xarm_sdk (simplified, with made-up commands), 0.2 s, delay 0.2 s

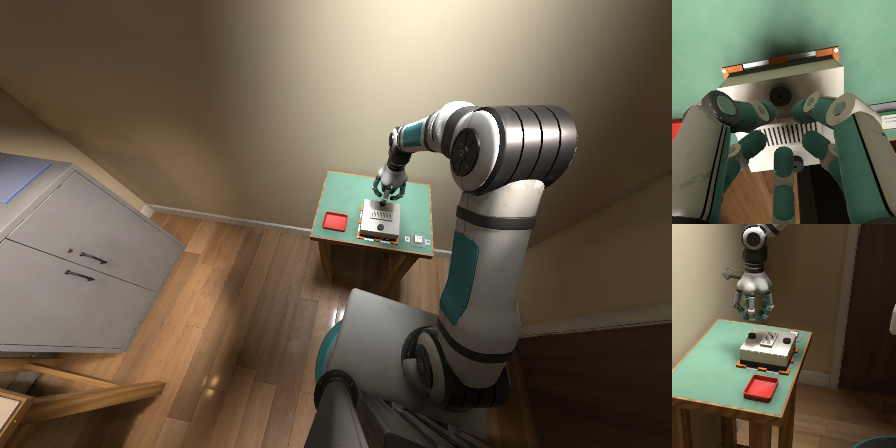R 582 191 146, -1 0 -100, -83 -56 0, 32, tips 0 -24 147, 23 -7 147, 14 19 146, -14 19 146, -23 -7 147. Camera 7 209 834, 48 16 -86, 31 -95 0
arm.set_servo_cartesian([582.3, 191.2, 146.4, 179.9, 0.3, -56.1])
arm.set_gripper_position(172)
arm.move_thumb(0.0, -24.0, 146.8)
arm.move_index(22.9, -7.2, 146.9)
arm.move_middle(14.3, 19.3, 146.2)
arm.move_ring(-14.4, 19.3, 146.2)
arm.move_little(-22.7, -7.2, 146.9)

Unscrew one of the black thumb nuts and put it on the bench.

arm.set_servo_cartesian([585.8, 191.8, 135.3, 180.1, -0.3, -56.1])
arm.move_index(22.5, -7.1, 147.1)
arm.move_middle(14.5, 19.4, 146.2)
arm.move_ring(-14.5, 19.3, 146.2)
arm.move_little(-22.5, -7.2, 147.1)
